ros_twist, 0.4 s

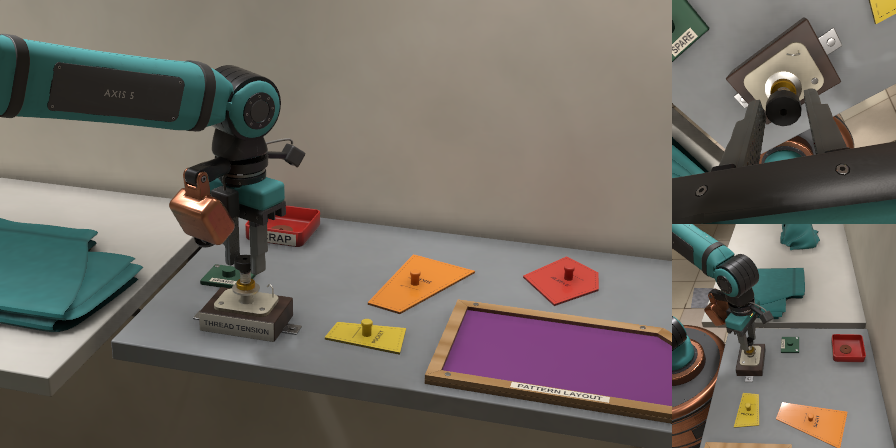R 479 -296 99, 1 0 -100, -38 -92 0, 36. Camera -817 -781 758, 88 24 -40, 27 -96 0

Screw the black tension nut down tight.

twist: {linear: {x: 0.001, y: 0.000, z: 0.001}, angular: {x: -0.02, y: 0.01, z: 1.44}}
gripper: {position: 0.036}
